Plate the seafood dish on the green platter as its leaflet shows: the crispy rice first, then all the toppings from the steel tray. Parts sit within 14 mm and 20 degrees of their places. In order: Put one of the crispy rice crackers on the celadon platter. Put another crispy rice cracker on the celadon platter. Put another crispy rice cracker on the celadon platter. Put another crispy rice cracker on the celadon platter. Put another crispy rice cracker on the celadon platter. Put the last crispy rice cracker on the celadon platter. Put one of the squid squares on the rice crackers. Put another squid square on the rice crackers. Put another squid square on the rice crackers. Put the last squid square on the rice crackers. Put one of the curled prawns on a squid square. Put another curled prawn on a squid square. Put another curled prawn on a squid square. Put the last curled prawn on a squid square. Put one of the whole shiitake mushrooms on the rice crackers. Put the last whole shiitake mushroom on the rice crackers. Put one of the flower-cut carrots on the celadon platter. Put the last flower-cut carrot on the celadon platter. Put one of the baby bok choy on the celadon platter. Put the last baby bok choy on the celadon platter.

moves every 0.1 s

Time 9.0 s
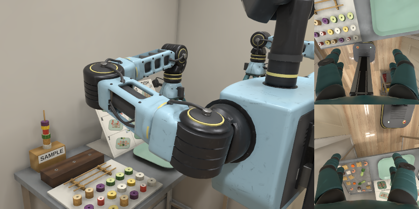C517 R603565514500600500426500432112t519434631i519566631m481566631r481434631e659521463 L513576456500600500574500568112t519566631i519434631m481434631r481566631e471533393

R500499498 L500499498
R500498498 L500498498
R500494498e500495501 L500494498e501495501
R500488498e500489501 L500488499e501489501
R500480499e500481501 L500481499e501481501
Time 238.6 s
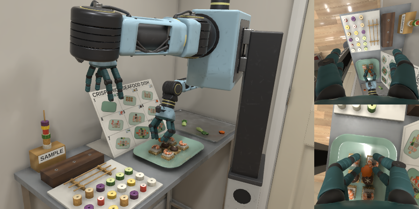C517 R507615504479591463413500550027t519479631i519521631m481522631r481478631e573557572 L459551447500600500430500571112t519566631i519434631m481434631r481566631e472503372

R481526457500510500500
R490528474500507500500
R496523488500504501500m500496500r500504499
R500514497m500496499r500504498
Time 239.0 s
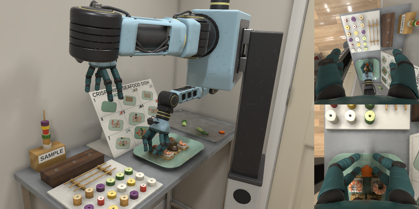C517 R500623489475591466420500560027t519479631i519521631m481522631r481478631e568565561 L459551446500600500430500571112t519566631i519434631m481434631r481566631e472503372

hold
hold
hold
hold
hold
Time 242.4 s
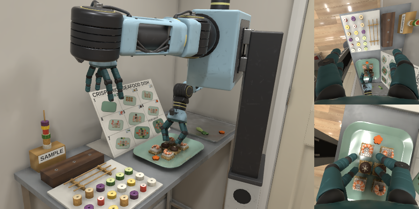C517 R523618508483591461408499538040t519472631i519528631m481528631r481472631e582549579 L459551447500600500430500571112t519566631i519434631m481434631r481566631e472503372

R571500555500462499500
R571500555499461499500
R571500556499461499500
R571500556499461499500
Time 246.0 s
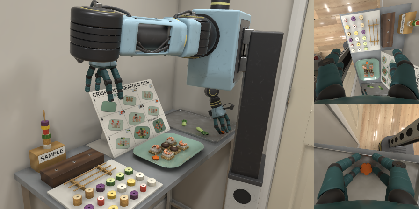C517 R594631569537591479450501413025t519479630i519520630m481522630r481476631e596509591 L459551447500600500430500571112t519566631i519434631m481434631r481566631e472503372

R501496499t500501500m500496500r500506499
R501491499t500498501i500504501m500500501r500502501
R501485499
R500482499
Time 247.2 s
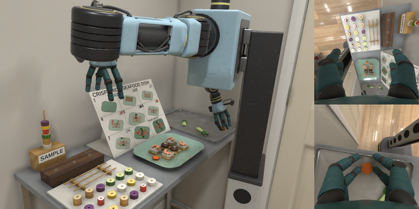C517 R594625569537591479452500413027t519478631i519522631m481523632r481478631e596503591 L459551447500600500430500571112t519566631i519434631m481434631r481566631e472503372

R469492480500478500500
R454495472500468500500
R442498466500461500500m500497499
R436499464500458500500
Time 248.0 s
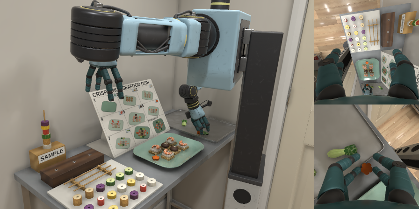C517 R558623548540591513532500405027t519478631i519522631m481522631r481478631e585537587 L459551447500600500430500571112t519566631i519434631m481434631r481566631e472503372

R439503465500457500500
R448505470500459500500
R461508478500467501500
R475509485500476501500m500496499
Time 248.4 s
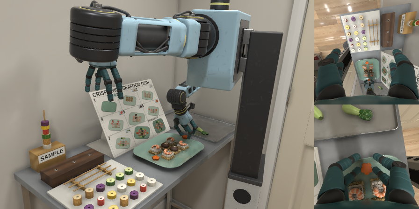C517 R539624537530590530572499431027t519478631i519522631m481522631r481478631e568552578 L459551447500600500430500571112t519566631i519434631m481434631r481566631e472503372

R487508492500487501500
hold
R500501500500498500500
R501500500
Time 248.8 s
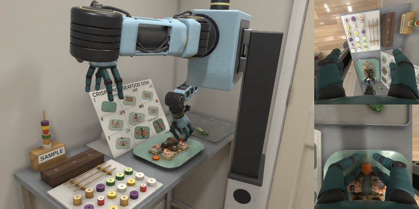C517 R535626535526590534580500440027t519478631i519522631m481522631r481478631e565554576 L459551447500600500430500571112t519566631i519434631m481434631r481566631e472503372

hold
Rr500504499
R502502500
R502507501500501501500
R503511501t500495500i500505500m500501499r500498499
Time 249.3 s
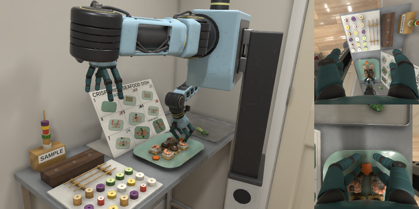C517 R536627536526590534580500440027t519478631i519522631m481522631r481478631e565555575 L459551447500600500430500571112t519566631i519434631m481434631r481566631e472503372

R502511501m500502499r500497499
R502507500m500503499r500497499
Rm500503500r500497500
R501501499
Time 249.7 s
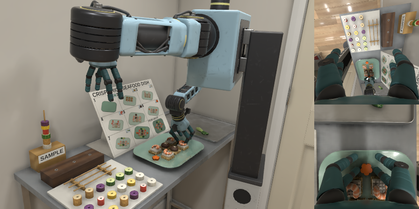C517 R536630536526591534579500439037t519473631i519526631m481524630r481475630e565555575 L459551447500600500430500571112t519566631i519434631m481434631r481566631e472503372

Rm500502501
Rr500499501
Rm500502501
hold
Rm500503501
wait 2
R501495500
R502489501
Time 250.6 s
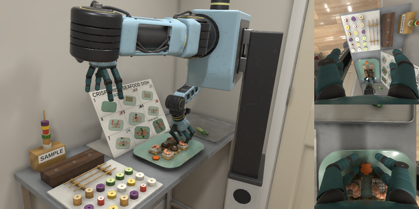C517 R536629536526591534579500439037t519473631i519527631m481527631r481474631e565555575 L459551447500600500430500571112t519566631i519434631m481434631r481566631e472503372

R506481506500501500500m500501500
R511478513499503500500t500501500i500499500m500499500
R519482522498512502500r500501500
R524488528497523504500
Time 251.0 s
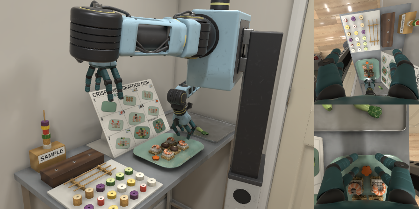C517 R538623539526591531577500436036t519474631i519526631m481527632r481473631e569551579 L459551447500600500430500571112t519566631i519434631m481434631r481566631e472503372

R529495531496537506500
R531499531495548508500
R531501530495555511500
R530501529496557512500
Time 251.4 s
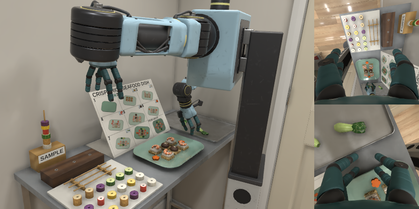C517 R548622549529595512536501407035t519474631i519526631m481527632r481474631e584536588 L459551447500600500430500571112t519566631i519434631m481434631r481566631e472503372

R529501528498558513500
R527501527500558513500
R525502526503559513500
R524503526505558512500
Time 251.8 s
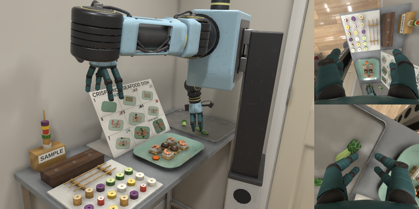C517 R557623559516599495469501405035t519474631i519526631m481527632r481474631e594515591 L459551447500600500430500571112t519566631i519434631m481434631r481566631e472503372

R523505526506557510500
R522507525507553509500
R518511520506543506500
R513513515505531504500
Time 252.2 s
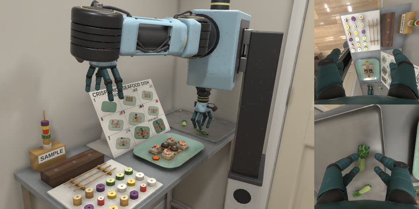C517 R563625567502600497419500442035t519474631i519526631m481527632r481474631e596506591 L459551447500600500430500571112t519566631i519434631m481434631r481566631e472503372

R507510508503517502500
R503505503502508501500
hold
hold
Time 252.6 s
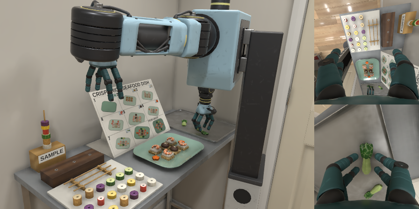C517 R565628570500600500411500455035t519474631i519526631m481527632r481474631e596507591 L459551447500600500430500571112t519566631i519434631m481434631r481566631e472503372

hold
R500500502500501500500
R499500504
R499504503
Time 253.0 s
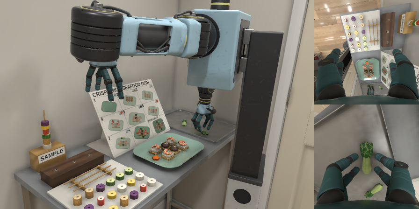C517 R564628570500600500410500456035t519474631i519526631m481527632r481474631e596507591 L459551447500600500430500571112t519566631i519434631m481434631r481566631e472503372

R500508501500501500500
R500512500
R501512500t500506500i500495500m500494500r500505500
R501510499
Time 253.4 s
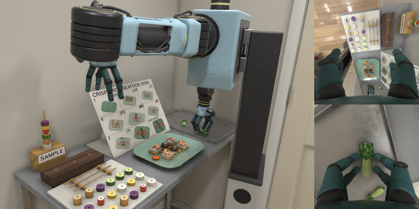C517 R564632571500600500410500456033t519476631i519525631m481525632r481475631e596510591 L459551447500600500430500571112t519566631i519434631m481434631r481566631e472503372

R501506499t500506500i500495500m500494500r500505500
R500503499t500505500i500495500m500494500r500505500
Rt500502499i500498499m500498499r500502499
Rt500505498i500493498m500493498r500506498
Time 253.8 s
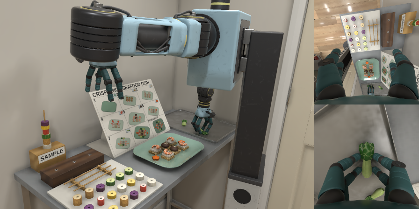C517 R564633571500600500410500456025t519480631i519521631m481520631r481480631e595511591 L459551447500600500430500571112t519566631i519434631m481434631r481566631e472503372

Rt500506498i500491497m500492497r500507497
R502501500
R502499500
R501495500
R501490500
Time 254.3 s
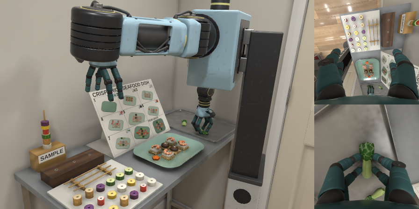C517 R564633571500600500410500456023t519481631i519520631m481519631r481482630e596511591 L459551447500600500430500571112t519566631i519434631m481434631r481566631e472503372

R501484499
R501482499
R501486499
hold
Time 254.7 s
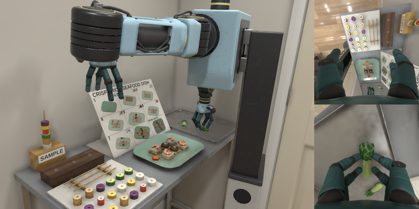C517 R564627571500600500410500456023t519481631i519520631m481519631r481482630e596506591 L459551447500600500430500571112t519566631i519434631m481434631r481566631e472503372

R500498499
hold
hold
R495491495500504500500
R487483489500509500500
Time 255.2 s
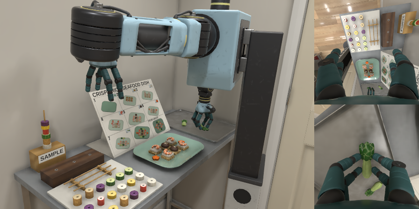C517 R563626570500600500409500458023t519481631i519520631m481519631r481482630e596505591 L459551447500600500430500571112t519566631i519434631m481434631r481566631e472503372

R468481475500517500500
R451486463500524500500
R436492452500529500500
R430496449500532500500
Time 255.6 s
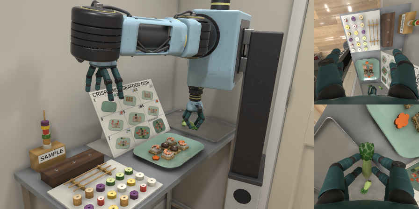C517 R550621560500600500402500480023t519481631i519520631m481519631r481482630e594513591 L459551447500600500430500571112t519566631i519434631m481434631r481566631e472503372

R428498447500533501500e465577491
R428499447500533501500e456577484
R428500448501533501500e448574476
R429502449501533500500e445568467
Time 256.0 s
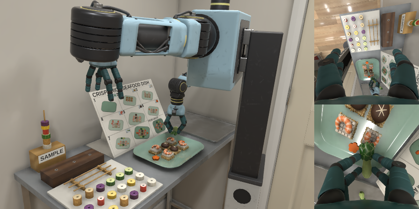C517 R526621542500600500402500519023t519481631i519520631m481519631r481482630e581539587 L459551447500600500430500571112t519566631i519434631m481434631r481566631e472503372

R435506454500533501500e447558462
R444510460500531501500e454545462
R461515472500525501500
R476516483500518501500
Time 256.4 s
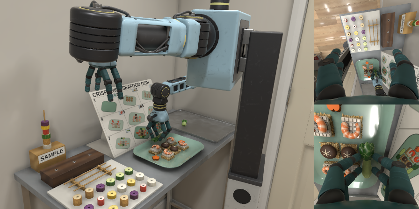C517 R505625526501600500417501556023t519481631i519520631m481519631r481482630e565556574 L459551447500600500430500571112t519566631i519434631m481434631r481566631e472503372

R490513493
hold
hold
R501500501500500501500
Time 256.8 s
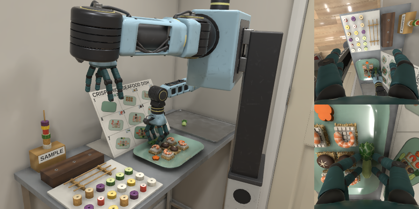C517 R503628525500600500420500560023t519481631i519520631m481519631r481482630e563559570 L459551447500600500430500571112t519566631i519434631m481434631r481566631e472503372

Rr500505499
R500501500
R501505501
R502510502t500504499i500494498m500496499r500504499
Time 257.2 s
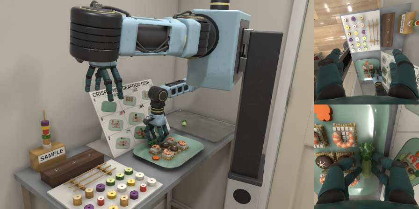C517 R503629525500600500420500560023t519481631i519520631m481519631r481481631e563559570 L459551447500600500430500571112t519566631i519434631m481434631r481566631e472503372

R502511502t500501500i500498500m500499500r500501500
R501509501t500499500i500501500m500501500r500499500
R501505500500501500500t500498500i500502500m500502500r500498500
hold
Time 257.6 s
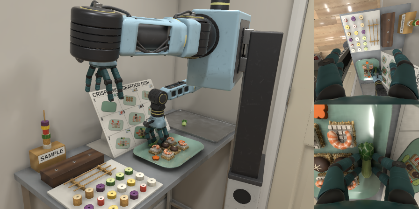C517 R503631525500600500420500561026t519479631i519520630m481520631r481479631e563559570 L459551447500600500430500571112t519566631i519434631m481434631r481566631e472503372

hold
Rr500501500
Ri500503501
hold
Ri500504501m500502500
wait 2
R501495501i500505502
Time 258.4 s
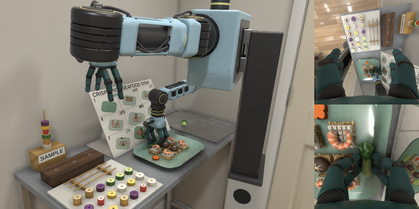C517 R503631525500600500421500561026t519479631i519520630m481520630r481480631e563559570 L459551447500600500430500571112t519566631i519434631m481434631r481566631e472503372

R501489502m500502501
R507480509i500505501m500501501
R516476518500499500500t500496500i500504500m500504501r500495500
R530481534500497500500i500502499
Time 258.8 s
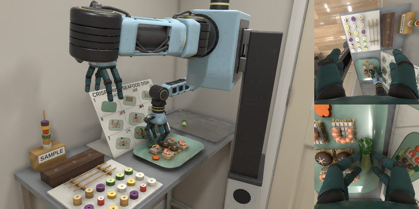C517 R504626528500600500421500561032t519478631i519526632m481522631r481479631e565557573 L459551447500600500430500571112t519566631i519434631m481434631r481566631e472503372

R541489548500494500500t500496500r500495500
R549496558500491500500m500502500
R552498561500488500500
R552499562500487500500
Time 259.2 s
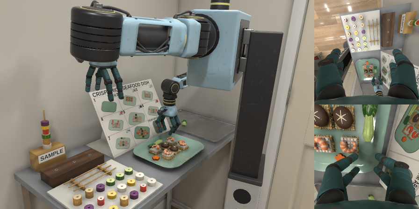C517 R519623546499600500415499553036t519474631i519526631m481525631r481474631e580543584 L459551447500600500430500571112t519566631i519434631m481434631r481566631e472503372

R551500563500486499500
R547500565500486499500
R543500567500485499500
R535499570501486500500
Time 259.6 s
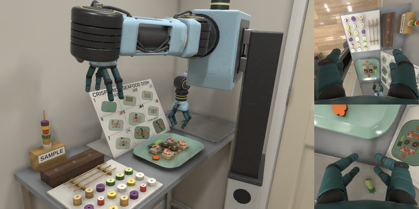C517 R533623565500600500408500540036t519474631i519526631m481526631r481474631e591522591 L459551447500600500430500571112t519566631i519434631m481434631r481566631e472503372

R528500571501486500500
R520502567501486500500
R515506558500487500500
R509511541500489500500
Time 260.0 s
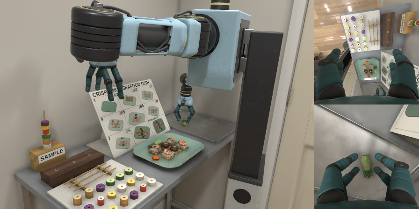C517 R542624591500600500403500523036t519474631i519526631m481526631r481474631e593512592 L459551447500600500430500571112t519566631i519434631m481434631r481566631e472503372

R506514525501492500500
R503511511
R502506504501498500500
hold
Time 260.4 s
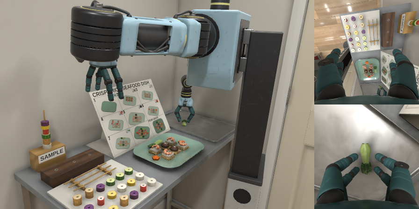C517 R543628598500600500401500516036t519474631i519526631m481526631r481474631e592515592 L459551447500600500430500571112t519566631i519434631m481434631r481566631e472503372

hold
hold
R501503499500499500500
R502507499500498499500
R502511499
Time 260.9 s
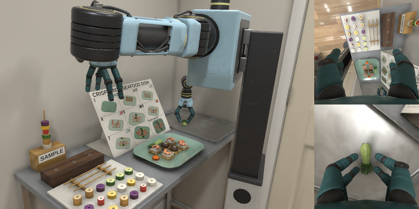C517 R543629598500600500401500515036t519474631i519526631m481526631r481474631e592516592 L459551447500600500430500571112t519566631i519434631m481434631r481566631e472503372

R501512499t500505500i500495500m500495500r500505500
R501509499i500490500
R500506499t500505500i500495500m500495500
Rt500505500i500495500m500495500r500505500
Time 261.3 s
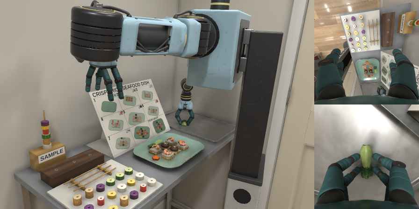C517 R543633598500600500401500514025t519479631i519520631m481522631r481478631e592519591 L459551447500600500430500571112t519566631i519434631m481434631r481566631e472503372

R501501499t500503500i500499500m500498500r500501500
Rt500503499i500495499m500494499r500505499
Rt500504498i500491497m500491497r500508497
hold
R501499499r500507498
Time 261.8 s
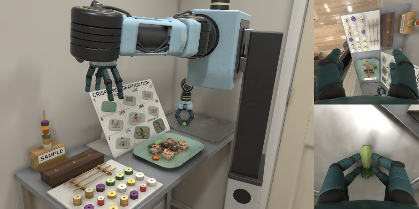C517 R543633598500600500401500514021t519481631i519518631m481520631r481480631e592519591 L459551447500600500430500571112t519566631i519434631m481434631r481566631e472503372

R501494499i500493498
R501489499
R501484500
R500482499
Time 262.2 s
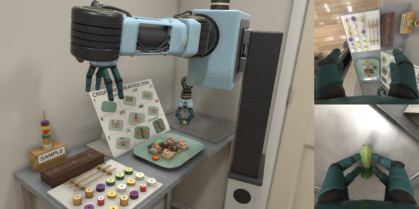C517 R543629598500600500401500514021t519481630i519518630m481519631r481480631e592517592 L459551447500600500430500571112t519566631i519434631m481434631r481566631e472503372

R500486499
hold
hold
hold
R502491493
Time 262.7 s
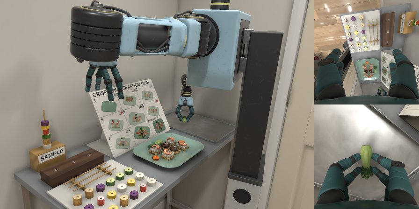C517 R543627598500600500401500514021t519481630i519518630m481519631r481480631e593514592 L459551447500600500430500571112t519566631i519434631m481434631r481566631e472503372

R503483484500502501500
R504481463500505501500
R506486442500508500500
R504492426500510500500
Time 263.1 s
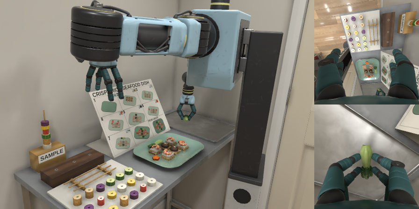C517 R544622591500600500401500517021t519481630i519518630m481519631r481480631e594508592 L459551447500600500430500571112t519566631i519434631m481434631r481566631e472503372

R501496419499512500500
R496499417499512500500
R492500417499513500500
R489500417499512500500
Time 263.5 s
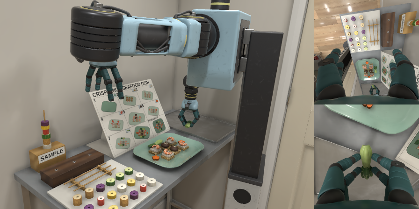C517 R545621564500600500405500530021t519481630i519518630m481519631r481480631e593516591 L459551447500600500430500571112t519566631i519434631m481434631r481566631e472503372

R486499418499512501500e487561486
R485499418500512501500e483568479
R484499418500513500500e479572470
R484500418500513500500e477573460
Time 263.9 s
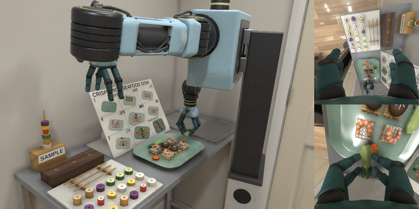C517 R540621533500600500411500545021t519481630i519518630m481519631r481480631e589538585 L459551447500600500430500571112t519566631i519434631m481434631r481566631e472503372

R485501420499512500500
R487506427499511500500
R489510438499510500500
R492515456500508500500
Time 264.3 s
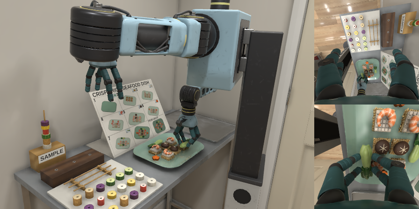C517 R536623508500600500418500557021t519481630i519518631m481519631r481480631e582559568 L459551447500600500430500571112t519566631i519434631m481434631r481566631e472503372

R495516473500506501500
R498512487
R500506495499501501500
hold
